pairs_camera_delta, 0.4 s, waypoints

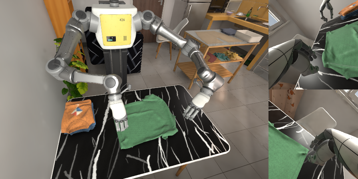R -64 183 673, -4 74 67, 31 65 -69, 26, tips 15 29 134, 25 72 135, 6 72 136, -12 72 132. L 314 144 740, -19 80 58, 66 -33 68, 26, tips 15 -29 134, 25 -71 135, 7 -72 135, -11 -72 131. Base. Camera 1461, 4 -74 -67

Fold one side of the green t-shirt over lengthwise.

R: position x=+7 y=+37 z=+2 rotation rx=+0.1 ry=+0.0 rz=+0.0 grip=+1 thumb thumb_x=+0 thumb_y=-1 thumb_z=+0 index index_x=+0 index_y=+1 index_z=+0 middle middle_x=+0 middle_y=+0 middle_z=+0 ring ring_x=+0 ring_y=+0 ring_z=+0 | L: position x=-41 y=+30 z=-12 rotation rx=+5.1 ry=-18.7 rz=-20.6 grip=-1 thumb thumb_x=+0 thumb_y=+0 thumb_z=+0 middle middle_x=+0 middle_y=+0 middle_z=+0 ring ring_x=+0 ring_y=+0 ring_z=+0 | base forward=+0 left=+0 turn_left=+0.0
